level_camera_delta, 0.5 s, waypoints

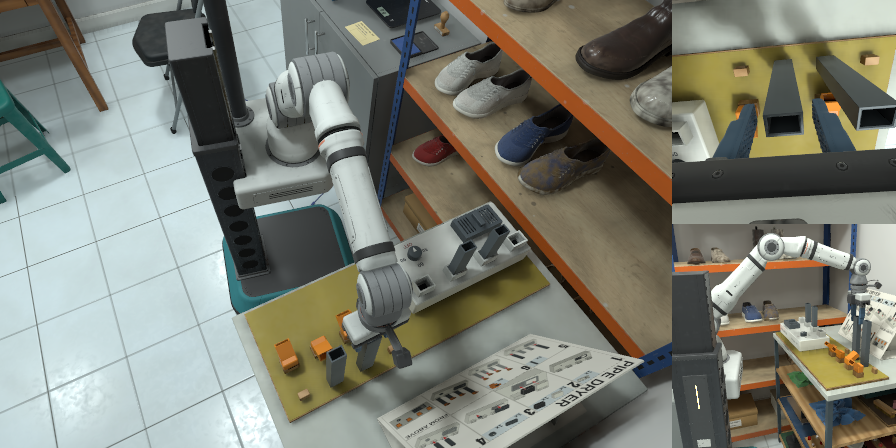R 85 847 278, 0 100 0, -89 0 -45, 52. Base. Camera 1044, 2 84 53, 100 -2 0

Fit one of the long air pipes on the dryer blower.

R500500500500500500448 B500500500
